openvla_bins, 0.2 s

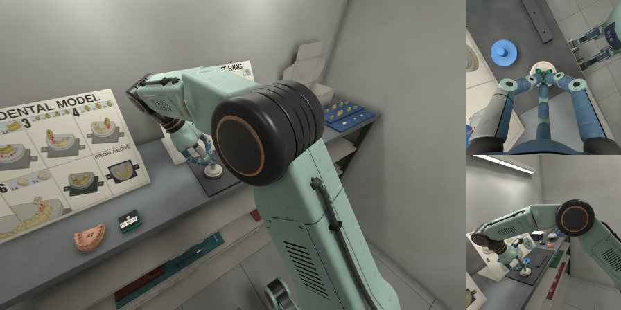R -81 16 585, 48 64 59, -37 77 -52, 9, tips 0 -12 147, 11 6 146, -11 7 147. Base. Camera 462, 0 -75 -66

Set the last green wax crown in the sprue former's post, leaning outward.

128 129 129 128 128 128 12 128 128 128 128 128 128 128 128 128 128 128 128
